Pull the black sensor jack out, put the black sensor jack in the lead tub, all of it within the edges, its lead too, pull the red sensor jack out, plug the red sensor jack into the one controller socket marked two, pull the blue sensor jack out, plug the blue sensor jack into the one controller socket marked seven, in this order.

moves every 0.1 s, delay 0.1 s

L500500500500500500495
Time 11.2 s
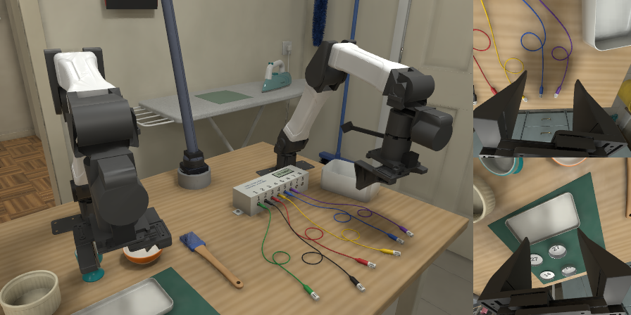C523 R451597372499600503587499550075 L580599446499600501587501550075

L495499501499499500500
L486498501498498500484
L472497504496496501500
L457496505495495502486
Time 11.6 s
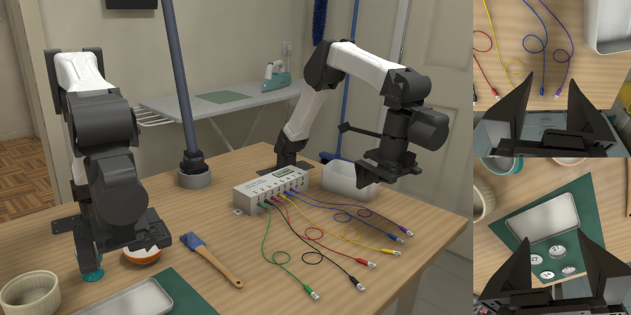C523 R451597372499600503587499550075 L575600447498600499585502552057

L448495507494494502500
L444496508494493502487
L443497509495493503500
L443499510495493503491
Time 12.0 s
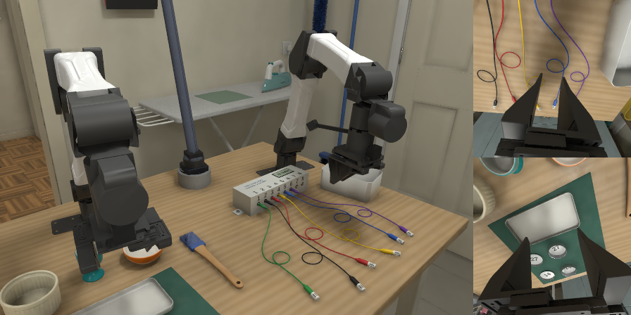C523 R451597372499600503587499550075 L554598449495600492580508559030

L445502509495493503500
L447505509495494502500
L452509508497496502500
L459514507498498501500
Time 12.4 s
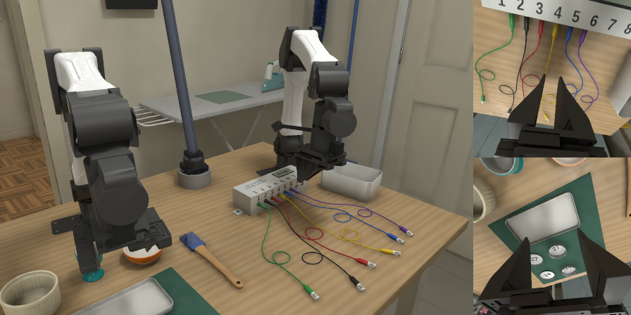C523 R451597372499600503587499550075 L531601452493599487575514565021

L467516506
L475515505
L485509503
L493504502
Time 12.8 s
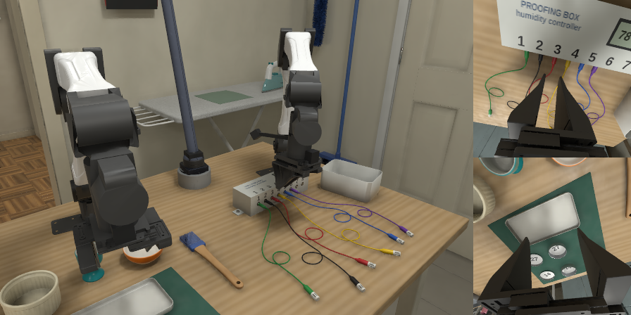C523 R451597372499600503587499550075 L523606453493599487574514565021

L497500501
hold
L500500501499500500497
L497504498499499501500
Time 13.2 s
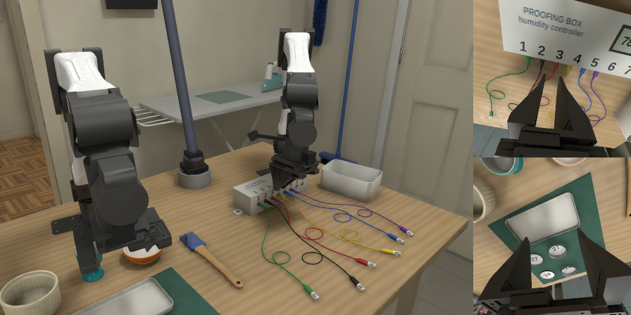C523 R451597372499600503587499550075 L522606454493599486575515565018

L491512494498499502500
L487521493497499503500
L486529496498500503500
L490529500
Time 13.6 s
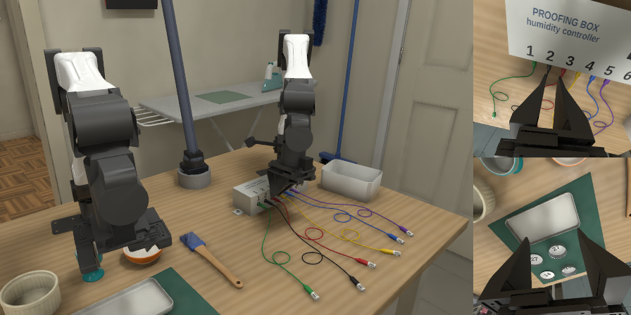C523 R451597372499600503587499550075 L518612451490598482573519565018

L493525500
L496517501
hold
hold
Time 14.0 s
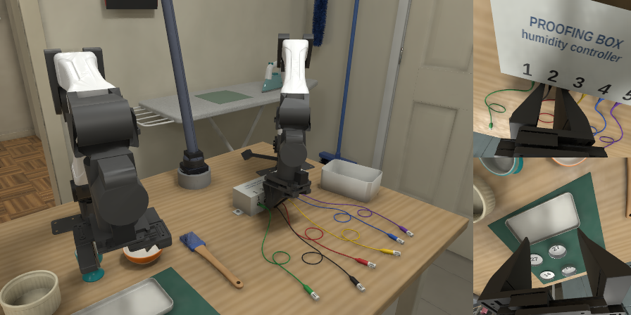C523 R451597372499600503587499550075 L517618451490598482573520565018

hold
L498504502501500500482
hold
L499503502
hold
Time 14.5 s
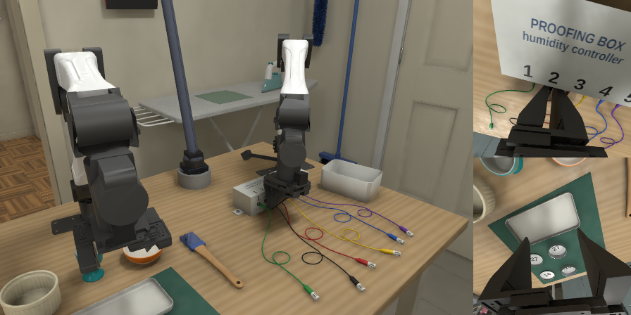C523 R451597372499600503587499550075 L517618450489598481573520565007

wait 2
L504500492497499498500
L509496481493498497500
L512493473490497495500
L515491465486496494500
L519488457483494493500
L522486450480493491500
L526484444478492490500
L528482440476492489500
